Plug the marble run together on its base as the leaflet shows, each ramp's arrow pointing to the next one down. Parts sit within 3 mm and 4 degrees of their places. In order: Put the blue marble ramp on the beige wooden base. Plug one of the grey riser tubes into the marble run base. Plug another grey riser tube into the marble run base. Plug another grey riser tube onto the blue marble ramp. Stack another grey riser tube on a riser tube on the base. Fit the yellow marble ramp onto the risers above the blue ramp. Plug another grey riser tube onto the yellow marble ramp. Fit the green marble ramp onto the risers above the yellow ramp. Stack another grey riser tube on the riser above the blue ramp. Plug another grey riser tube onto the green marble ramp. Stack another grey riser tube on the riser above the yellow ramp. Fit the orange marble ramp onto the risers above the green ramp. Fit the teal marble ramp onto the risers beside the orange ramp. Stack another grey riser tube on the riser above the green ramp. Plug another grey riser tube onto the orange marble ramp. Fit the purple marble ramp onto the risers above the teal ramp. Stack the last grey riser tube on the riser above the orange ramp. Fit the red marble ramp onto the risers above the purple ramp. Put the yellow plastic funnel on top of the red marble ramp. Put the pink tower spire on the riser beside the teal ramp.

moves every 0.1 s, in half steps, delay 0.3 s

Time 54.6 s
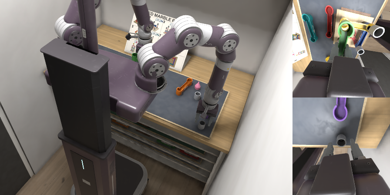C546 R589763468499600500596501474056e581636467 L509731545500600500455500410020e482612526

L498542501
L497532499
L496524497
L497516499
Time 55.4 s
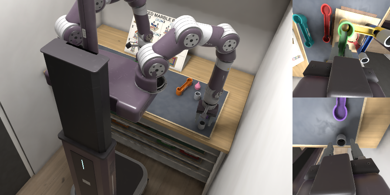C546 R589763468499600500596501474056e581636467 L510745545500600500455500411020e487623529

hold
L497504499501500502521
L497502499
L497498499
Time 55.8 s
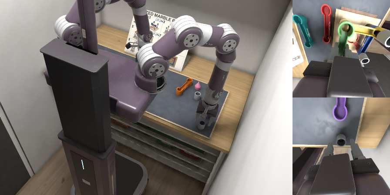C546 R589763468499600500596501474056e581636467 L510745545501600500455500411020e487623530

L497488499500500500515
L496466500
L491446500
L471438505500496500500
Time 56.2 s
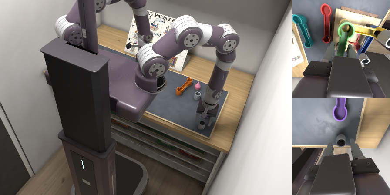C546 R589763468499600500596501474056e581636467 L510745545500600500455500411054e487624530

L448444512500490500500
L425476519500484500500
L411514524498480501500
L414544525499478503500
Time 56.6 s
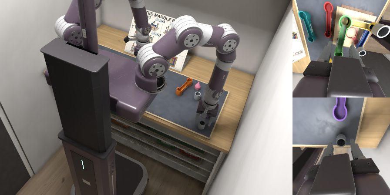C546 R589763468499600500596501474056e581636467 L507735545500600500456500410056e482615528

L423564520501478502500
L428572518500480500500
L430574517500480500500
L440576514503480501500
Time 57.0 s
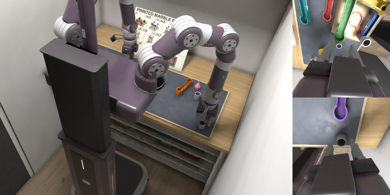C546 R589763468499600500596501474056e581636467 L488739551500600499472500404056e474613535

L452574511503482501500
L470560503502486499500
L487544500502490499500
L495522498
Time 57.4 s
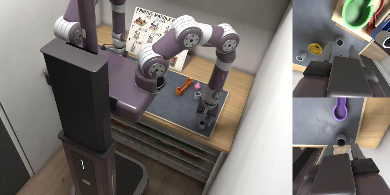C546 R589763468499600500596501474056e581636467 L475755555500600500486500401056e470627545

Le480510472
Le481504471
Le479504470
Le480504474
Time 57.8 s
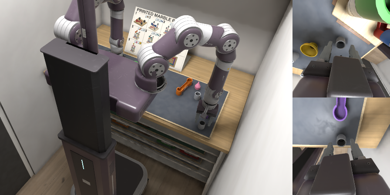C546 R589763468499600500596501474056e581636467 L473763555500600500492500400056e469636549

Le485504474
Le485504474
Le485504474
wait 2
L501508502
L503520505
L503526505
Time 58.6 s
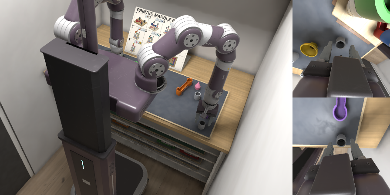C546 R589763468499600500596501474056e581636467 L473763555500600500492500400056e468636548

L499526503
L498520501
L497514499
hold
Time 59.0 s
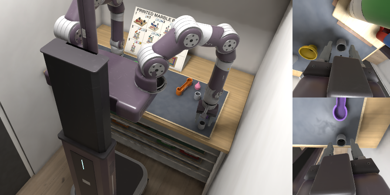C546 R589763468499600500596501474056e581636467 L473767556500600500492500400056e469640549

hold
L497498499500500500460
L497500499500500500460
L497500499500500500460
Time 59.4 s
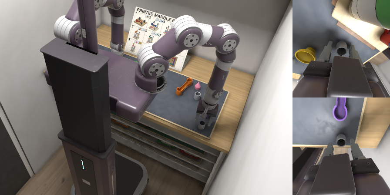C546 R589763468499600500596501474056e581636467 L473771556500600500492500400056e469644550

L499498498500500500490
L499498498500500500490
L497498499502500499490
hold
